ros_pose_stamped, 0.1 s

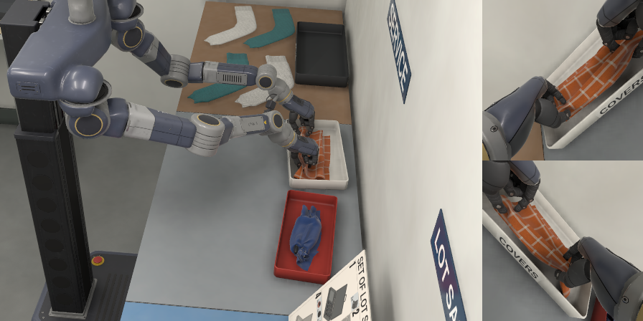R 653 140 826, 12 0 -99, 93 34 11, 4, tips 16 33 124, 16 60 125, 6 43 70, -10 40 61, -21 39 56. L 648 313 827, 13 1 -99, -98 13 -13, 6, tips 16 -32 124, 16 -63 125, 7 -43 69, -10 -41 62, -21 -39 56. Base. Camera 508 -1518 2175, -3 78 -63, 100 7 4
right_pose: {position: {x: 0.6530, y: 0.1399, z: 0.8255}, orientation: {x: 0.572, y: 0.818, z: 0.035, w: 0.048}}
right_gripper: {position: 0.0036}
right_thumb: {thumb_x: 0.0156, thumb_y: 0.0330, thumb_z: 0.1242}
right_index: {index_x: 0.0159, index_y: 0.0601, index_z: 0.1251}
right_middle: {middle_x: 0.0064, middle_y: 0.0430, middle_z: 0.0699}
right_ring: {ring_x: -0.0098, ring_y: 0.0405, ring_z: 0.0614}
right_little: {little_x: -0.0213, little_y: 0.0394, little_z: 0.0557}
left_pose: {position: {x: 0.6475, y: 0.3130, z: 0.8272}, orientation: {x: -0.659, y: 0.749, z: -0.039, w: 0.054}}
left_gripper: {position: 0.0058}
left_thumb: {thumb_x: 0.0155, thumb_y: -0.0321, thumb_z: 0.1238}
left_index: {index_x: 0.0157, index_y: -0.0626, index_z: 0.1252}
left_middle: {middle_x: 0.0068, middle_y: -0.0430, middle_z: 0.0688}
left_ring: {ring_x: -0.0097, ring_y: -0.0407, ring_z: 0.0616}
left_little: {little_x: -0.0213, little_y: -0.0394, little_z: 0.0557}
base: {forward: 0.0000, left: 0.0000, turn_left: 0.000}

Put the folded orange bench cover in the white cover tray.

right_pose: {position: {x: 0.6510, y: 0.1398, z: 0.8280}, orientation: {x: 0.573, y: 0.818, z: 0.031, w: 0.040}}
right_gripper: {position: 0.0176}
right_thumb: {thumb_x: 0.0151, thumb_y: 0.0243, thumb_z: 0.1240}
right_index: {index_x: 0.0152, index_y: 0.0699, index_z: 0.1251}
right_middle: {middle_x: 0.0064, middle_y: 0.0433, middle_z: 0.0715}
right_ring: {ring_x: -0.0102, ring_y: 0.0401, ring_z: 0.0654}
right_little: {little_x: -0.0213, little_y: 0.0394, little_z: 0.0575}
left_pose: {position: {x: 0.6470, y: 0.3117, z: 0.8289}, orientation: {x: -0.659, y: 0.749, z: -0.036, w: 0.054}}
left_gripper: {position: 0.0172}
left_thumb: {thumb_x: 0.0151, thumb_y: -0.0240, thumb_z: 0.1243}
left_index: {index_x: 0.0152, index_y: -0.0685, index_z: 0.1256}
left_middle: {middle_x: 0.0058, middle_y: -0.0437, middle_z: 0.0736}
left_ring: {ring_x: -0.0097, ring_y: -0.0407, ring_z: 0.0635}
left_little: {little_x: -0.0213, little_y: -0.0394, little_z: 0.0576}
base: {forward: -0.0001, left: 0.0000, turn_left: 0.000}
